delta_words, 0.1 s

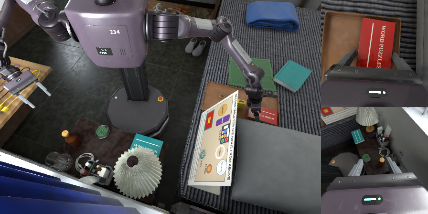R -543 618 414, 56 71 -43, -60 0 -80, 70. L 572 886 493, 48 87 -16, -31 0 -95, 110. Base. Camera 973, -1 86 51, 100 1 0

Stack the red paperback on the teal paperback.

R right 0 tipaway 0 L right 1 away 1 tipaway 0 close 19 B500500500
